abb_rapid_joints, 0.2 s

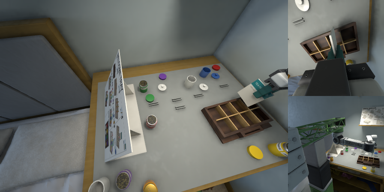R joints 103 87 -94 116 84 -86 20, 635 -391 163, 3 0 -100, -10 -99 0, 7. Torso joints 427. Base. Head -12 58. Camera 510 181 534, 52 -11 -85, -21 -98 0
MoveAbsJ [102.8,86.6,-94.5,116.3,84.3,-85.7,19.6], vmax, fine, tool0;
g_MoveTo 7.3;
Set_torso [427.4];
Set_base [0.0,0.0,0.0];
Set_head [-11.9,58.0];

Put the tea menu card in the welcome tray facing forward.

MoveAbsJ [105.3,86.3,-94.1,119.7,83.8,-86.6,29.9], vmax, fine, tool0;
g_MoveTo 0.0;
Set_base [0.1,0.0,0.0];
